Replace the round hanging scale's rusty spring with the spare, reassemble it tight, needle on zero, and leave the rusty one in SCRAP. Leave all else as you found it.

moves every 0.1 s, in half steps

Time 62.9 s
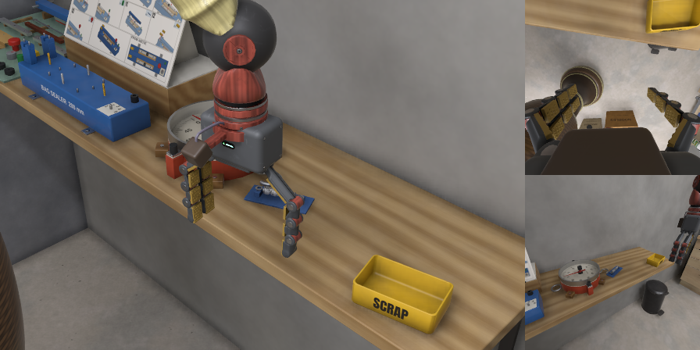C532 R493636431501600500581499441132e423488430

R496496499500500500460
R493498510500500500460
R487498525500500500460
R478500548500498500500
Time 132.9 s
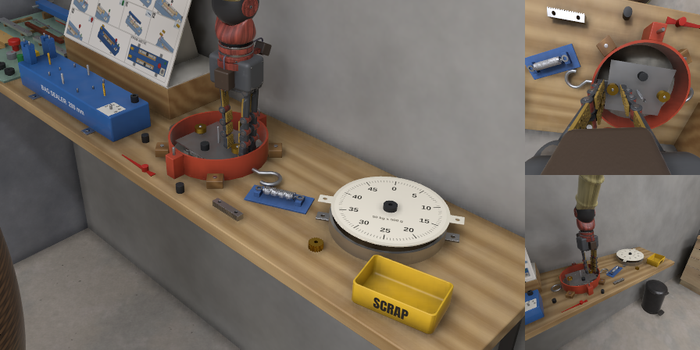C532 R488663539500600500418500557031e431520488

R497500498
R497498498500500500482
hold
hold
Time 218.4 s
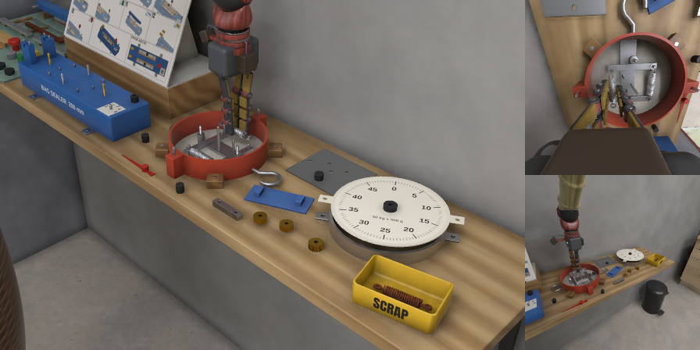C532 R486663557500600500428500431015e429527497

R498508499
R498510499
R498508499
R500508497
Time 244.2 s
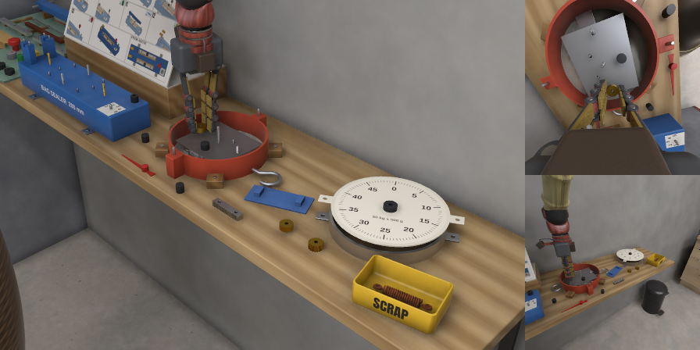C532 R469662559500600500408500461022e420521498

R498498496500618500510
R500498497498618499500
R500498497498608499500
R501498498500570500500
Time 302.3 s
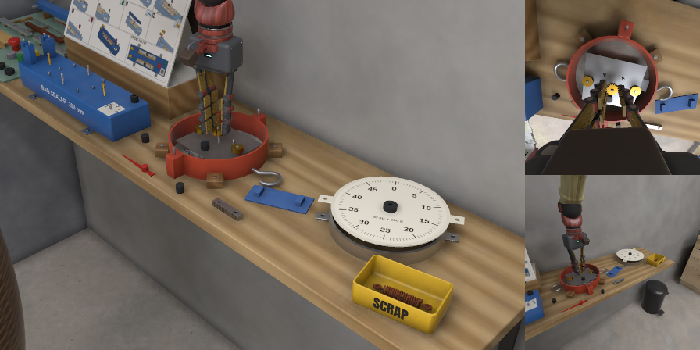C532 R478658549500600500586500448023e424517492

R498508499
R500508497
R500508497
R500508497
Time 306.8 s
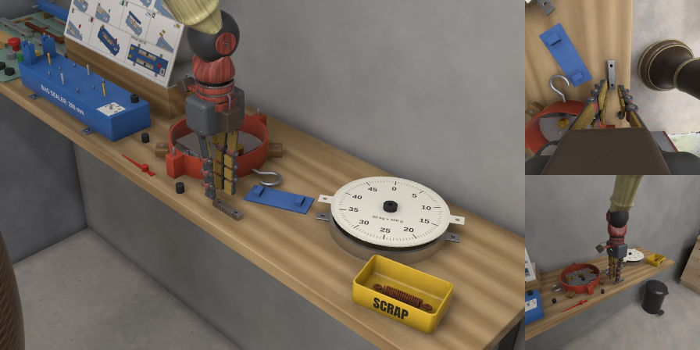C532 R480665503499600499428499431021e429510471

R499522502
R498518499
R497512498
R498504499
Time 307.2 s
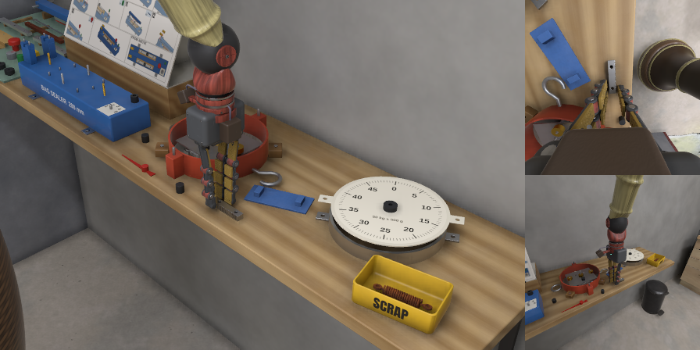C532 R480670503499600499428499430021e431513472

hold
hold
R497498498500500500479
hold
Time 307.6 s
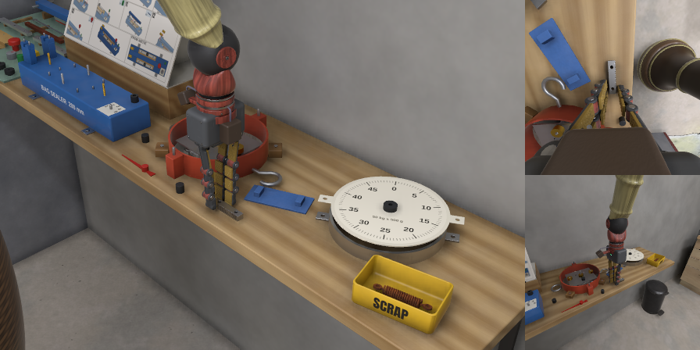C532 R480670503499600499428499431021e431513472

hold
R497496500
hold
hold
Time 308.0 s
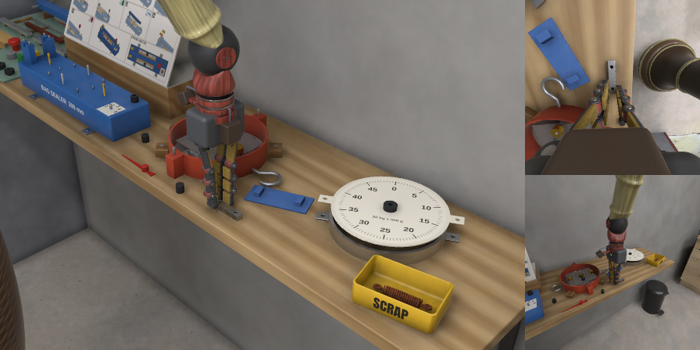C532 R480670503499600499428499431013e431513472

R498496499
hold
hold
hold
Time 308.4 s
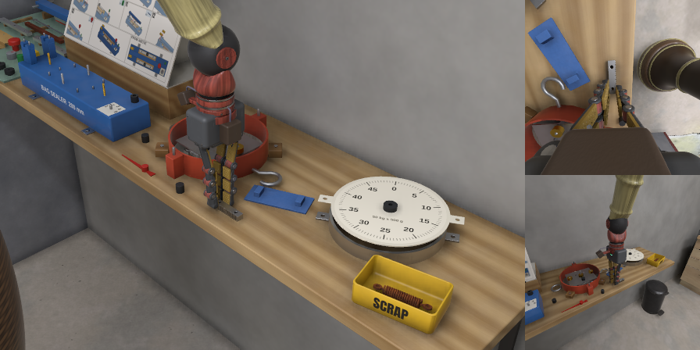C532 R480670503499600500428499431012e431513472

hold
hold
R498478499
R499456502
R499428512
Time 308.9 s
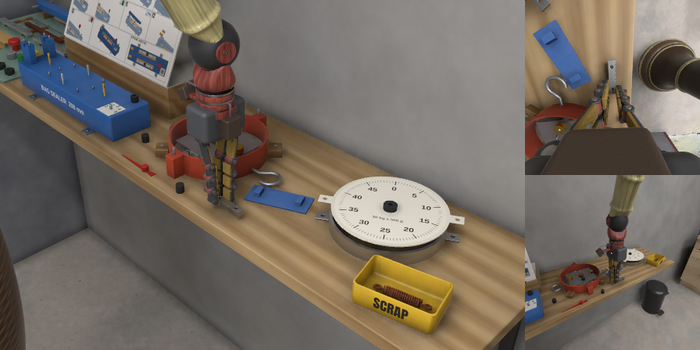C532 R480666504500600500428500431012e430511471

R494414525
R494416554
R493436580
R493464600
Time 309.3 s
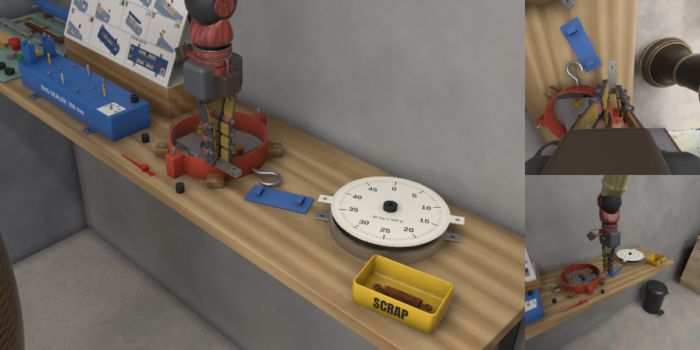C532 R479651513500600500428500431012e423504472

R494484610
R492494612
R492496612
R491498606
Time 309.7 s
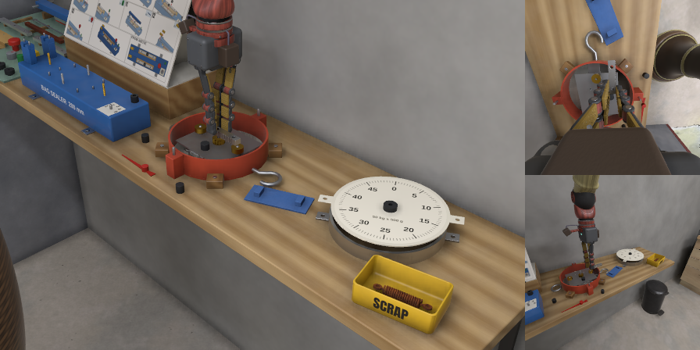C532 R479649537499600499428498431012e422509484

R492500602504498498500
R495506584
R496514565
R498526535
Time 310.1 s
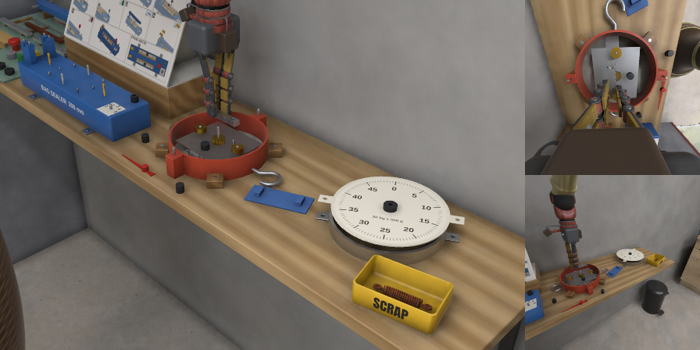C532 R477651555500600499429499430012e422516494

R498536513
R498534499
R500524497
R500510497
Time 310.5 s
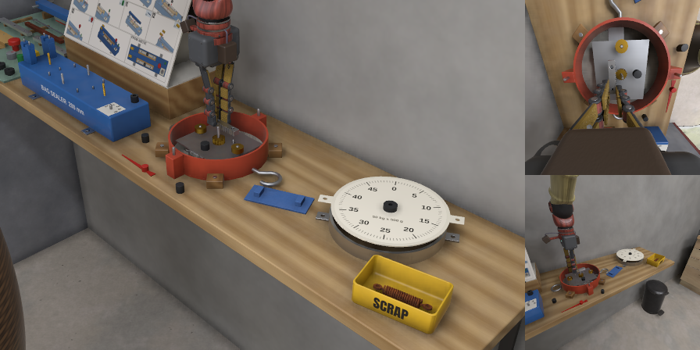C532 R477658557500600500429500430012e424521496

R500502497
hold
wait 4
R501496496
hold
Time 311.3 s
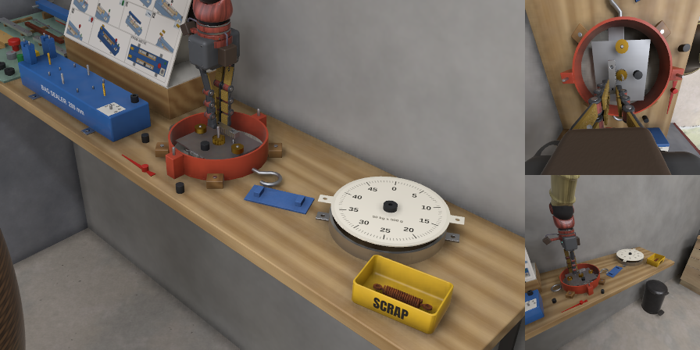C532 R477659557500600500429500430012e424521496

R500496497
hold
hold
R500498497
R500500497
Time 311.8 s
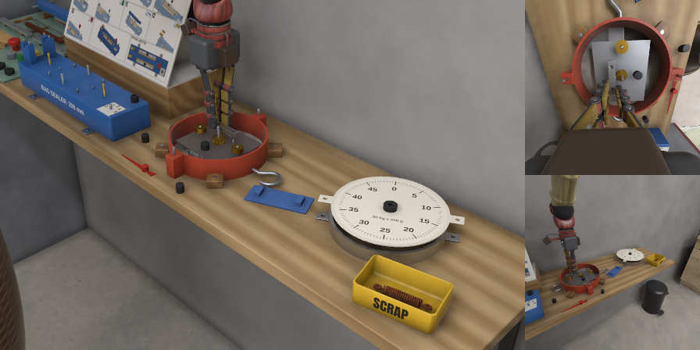C532 R477659557500600500429500430012e424521496

R500504497
R498508499
R498510499
R498508499
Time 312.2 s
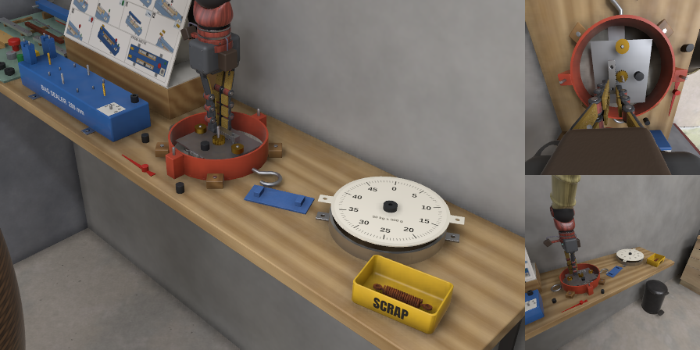C532 R477662557500600500429500430012e425523497

R500508497
R500508497
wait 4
R500500497500500500510
R500500497500500500509
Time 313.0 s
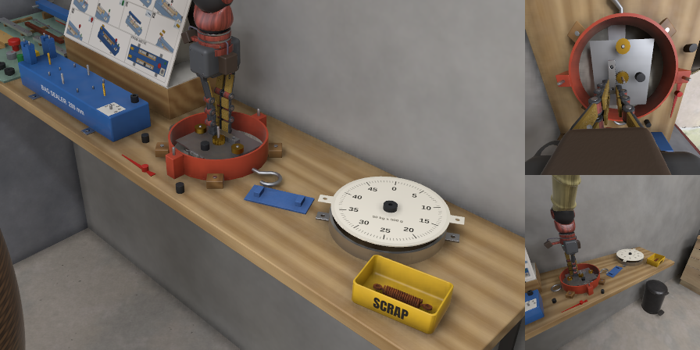C532 R477663557500600500429500430012e425524497

hold
hold
hold
hold
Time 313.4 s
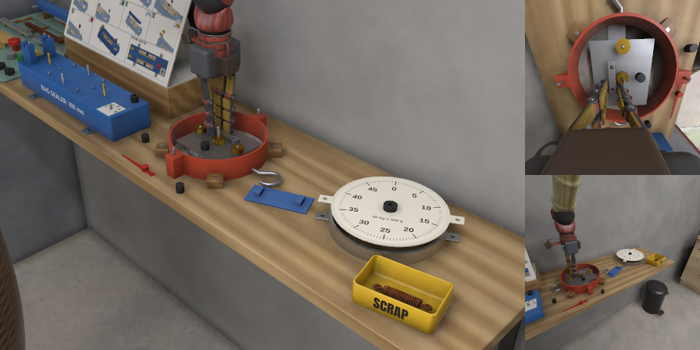C532 R477664557500600500429500430021e425524498

hold
hold
hold
R498478499
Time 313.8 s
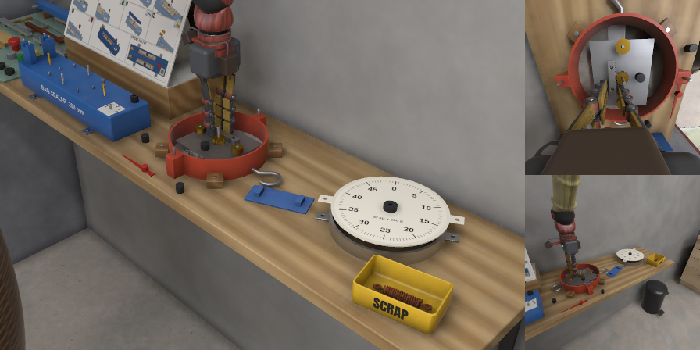C532 R477664557500600500429500430021e425524497

R501458496
R514440488500504500500
R528440471500508500512
R553452449500518500500
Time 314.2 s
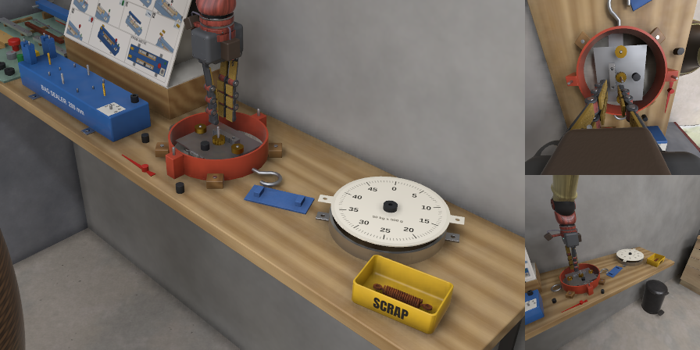C532 R480654555500600500427500432021e424518494

R571470430500526500500
R582486421500534500500
R585494420500536500500
R585498420498538499500
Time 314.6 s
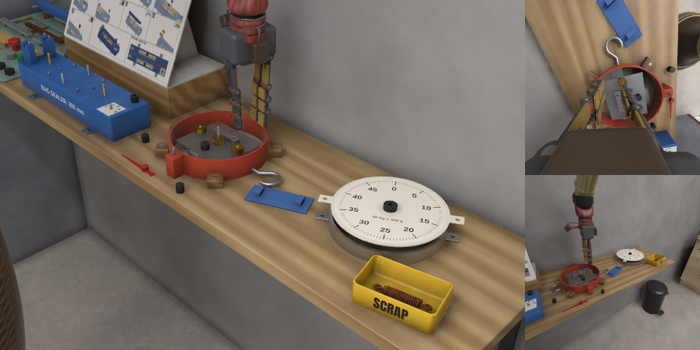C532 R496650540500600501414500449033e432517485

R585498420498538499500
R582494421498538499500
R582496421498538499500
R582496421498538499500
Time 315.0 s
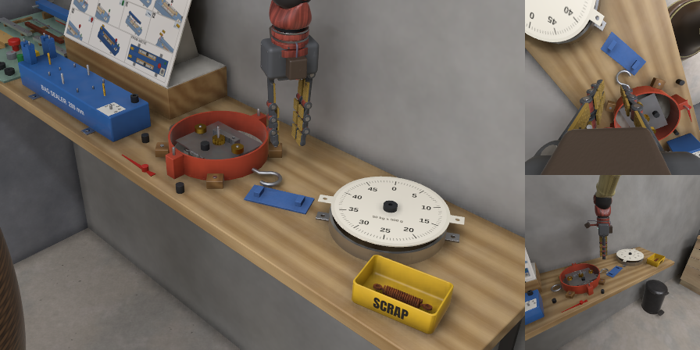C532 R514650523500600500403500474033e441520477

R581496423498538499500
R581496423500538497500
R581498423500538497500
R581496423500538497500
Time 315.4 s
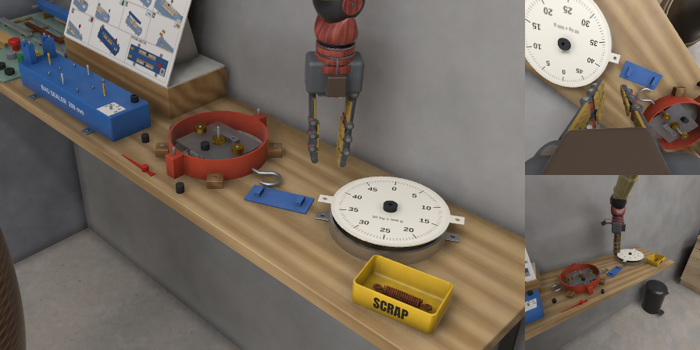C532 R531650507500600500400500502033e450525469

R578496423500538500500
R576496426500532500500
R570498432498526499500
R556502444500516497500
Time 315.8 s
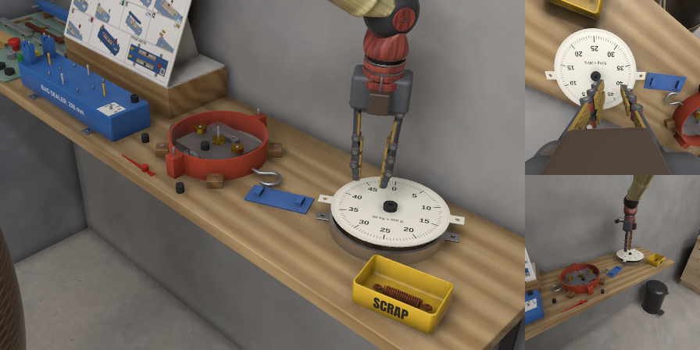C532 R547651492499600500403499525033e459533461

R541504458500508497500
R523506477
R508508489
hold
